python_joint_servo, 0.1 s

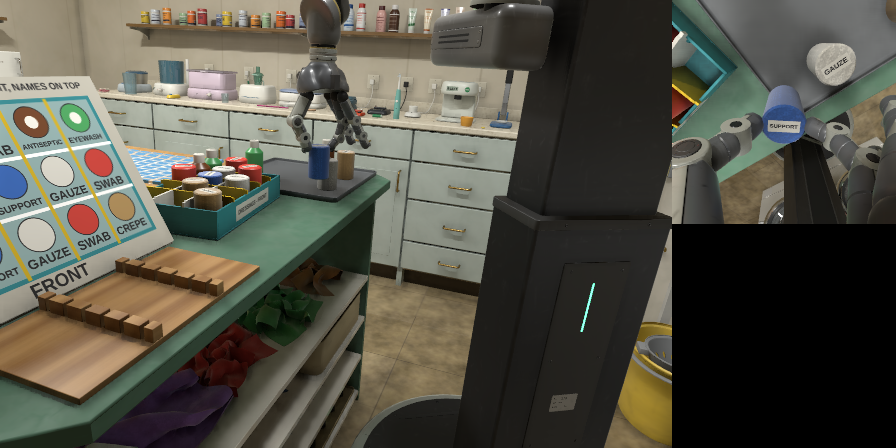R joints -49 40 -2 120 -3 23 110, 361 332 933, 0 0 -100, 34 -94 0, 42, tips 0 -34 175, 30 104 172, 0 32 177, -30 106 171. Torso joints 911. Base. Camera -705 506 1109, 93 -19 -33, -19 -98 5
arm.servo_j([-0.863, 0.702, -0.029, 2.098, -0.058, 0.398, 1.922])
arm.gripper.move(0.042)
arm.move_thumb(0.000, -0.034, 0.175)
arm.move_index(0.030, 0.104, 0.172)
arm.move_middle(0.000, 0.032, 0.177)
arm.move_ring(-0.030, 0.106, 0.171)
torso.move(0.911)
base.move(0.000, 0.000, 0.000)

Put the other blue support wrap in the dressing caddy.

arm.servo_j([-0.948, 0.651, -0.019, 2.086, -0.100, 0.472, 2.016])
arm.gripper.move(0.027)
arm.move_thumb(0.000, -0.009, 0.167)
arm.move_index(0.030, 0.100, 0.175)
arm.move_middle(0.000, -0.006, 0.162)
arm.move_ring(-0.030, 0.108, 0.170)
